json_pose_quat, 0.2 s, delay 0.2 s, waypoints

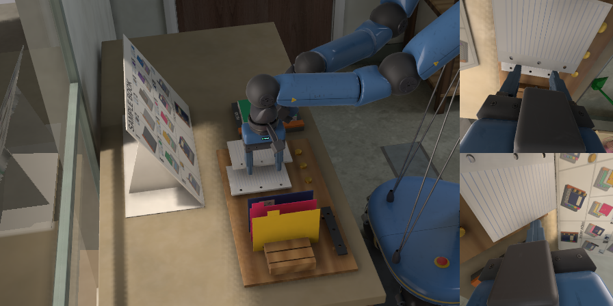R 675 113 75, 64 4 -77, 77 0 64, 0. L 675 246 73, 0 -2 -100, -100 -1 0, 60. Base. Camera 877 1413 1109, -8 -76 -64, -99 14 -5
{"right": {"position": [0.675, 0.113, 0.075], "rotation": [0.226, 0.658, 0.671, 0.255], "gripper": 0.000}, "left": {"position": [0.675, 0.246, 0.073], "rotation": [0.007, 0.710, -0.704, 0.009], "gripper": 0.060}, "base": [0.000, 0.000, 0.000]}

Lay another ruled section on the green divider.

{"right": {"position": [0.649, 0.031, 0.089], "rotation": [0.222, 0.655, 0.673, 0.261]}, "left": {"position": [0.650, 0.156, 0.087], "rotation": [0.011, 0.710, -0.704, 0.015]}}
